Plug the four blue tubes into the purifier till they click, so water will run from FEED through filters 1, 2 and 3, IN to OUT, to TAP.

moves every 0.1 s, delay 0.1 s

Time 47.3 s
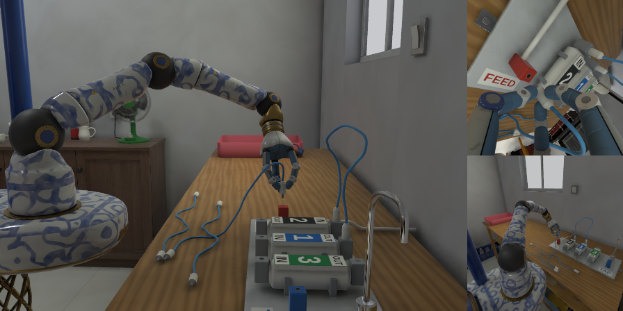C510 R531569515511579440512439422015t500480646i513500645m487501645e450494528

R503510503
R503509503499500501500
R501507500
R499506497
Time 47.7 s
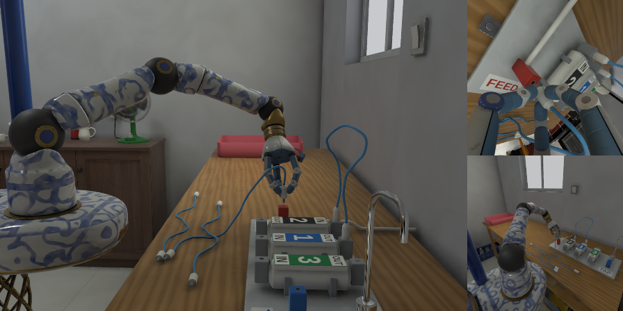C510 R531572516510579439512438422015t500480647i513500645m487501645e452498528

R497504496
R498504497
R499504499
R500505500
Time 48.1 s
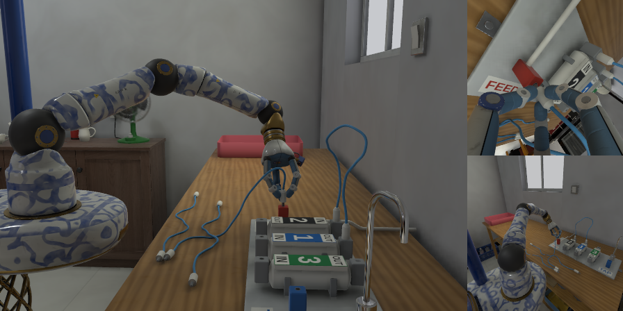C510 R531575515510578439513438423015t500480646i513501645m487501645e452498528

R500507501
R501508501
R501507501
hold
